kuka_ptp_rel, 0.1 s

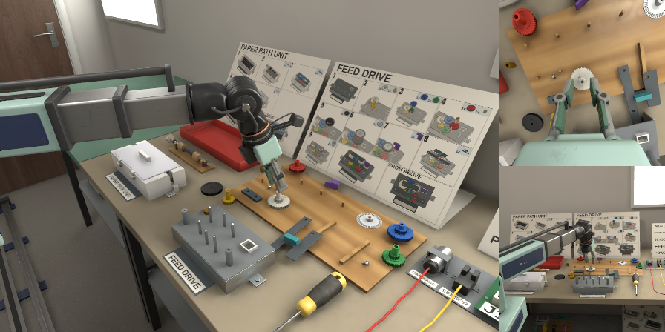R joints 30 91 87 94 5 -72 164, 677 -343 72, 32 -8 -94, -26 -97 0, 28. Torso joints 634. Base. Camera 203 -847 512, 54 68 -50, 77 -63 -4

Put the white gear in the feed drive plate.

PTP_REL {A1 0.07, A2 -0.52, A3 0.2, A4 0.1, A5 0.04, A6 0.50, A7 -0.13}
